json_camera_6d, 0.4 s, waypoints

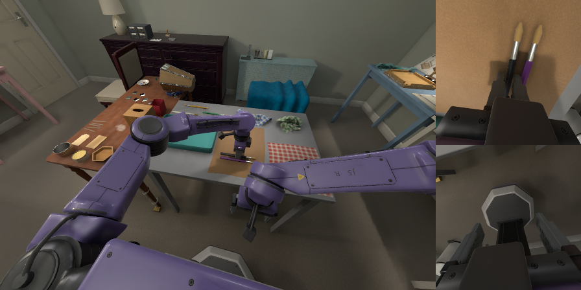R 101 213 458, 0 66 75, 97 17 -15, 94. L 102 47 722, 1 66 75, -20 73 -65, 17. Base. Camera 591, 0 -66 -75
{"right": {"position": [0.101, 0.213, 0.458], "rotation": [0.233, -0.728, 0.645, 0.972, 0.175, -0.155], "gripper": 0.094}, "left": {"position": [0.102, 0.047, 0.722], "rotation": [0.980, 0.144, -0.134, -0.197, 0.734, -0.650], "gripper": 0.017}, "base": [0.000, 0.000, 0.000]}

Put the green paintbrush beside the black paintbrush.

{"right": {"position": [0.101, 0.213, 0.458], "rotation": [0.233, -0.728, 0.644, 0.972, 0.175, -0.155], "gripper": 0.094}, "left": {"position": [0.093, 0.000, 0.672], "rotation": [0.980, 0.143, -0.135, -0.196, 0.734, -0.650], "gripper": 0.017}, "base": [0.000, 0.000, 0.000]}
